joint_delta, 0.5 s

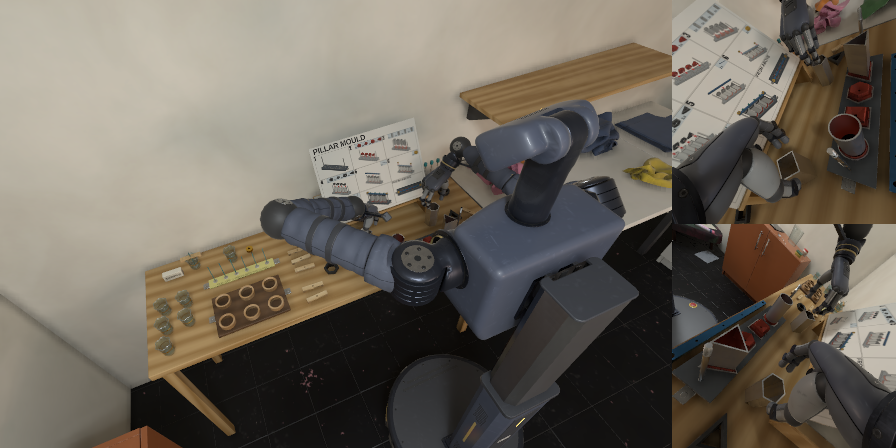R joints 41 24 -29 71 74 -94 -78, 552 -172 119, -1 0 -100, -16 99 0, 55, tips 15 11 124, 24 82 125, 7 82 125, -9 40 66, -21 39 60. L joints 95 41 -126 107 53 -25 46, 517 116 137, 0 -1 -100, -71 70 0, 55, tips 15 -12 124, 24 -82 125, 6 -82 125, -10 -41 64, -22 -39 58. Torso joints 792. Base. Camera -286 486 1097, 66 -20 -72, -37 -93 -8

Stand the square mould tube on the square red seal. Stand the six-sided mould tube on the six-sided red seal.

R501495495482496507479501t500500500i500500500m500500500r500500500l500500499 L454488519420570536393501t500500500i500499500m500500500r500501501l500500500 T504 B500500500
